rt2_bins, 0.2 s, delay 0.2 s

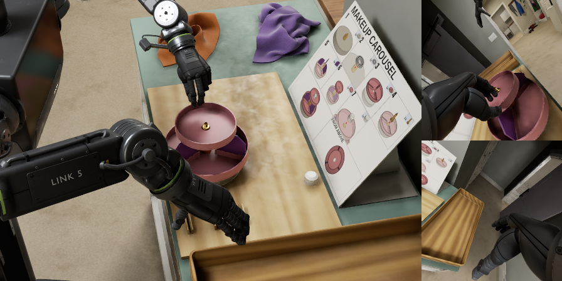R 463 -319 378, 0 0 -100, 100 0 0, 81, tips 13 -10 103, 18 89 104, 3 90 105, -11 90 102, -24 88 86. L 383 220 157, 17 -29 -94, -47 82 -34, 18, tips 13 -24 105, 20 -55 105, 5 -54 106, -8 -34 54, -18 -32 48. Base. Camera 517 -969 1205, -6 71 -70, 100 8 0

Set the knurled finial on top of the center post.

0 128 128 128 128 128 128 0 128 128 128 128 128 128 128 128 128 128 128 128 128 128 128 159 117 128 151 144 151 118 128 131 128 128 125 128 128 125 128 128 128 129 128 128 128 128 128 128
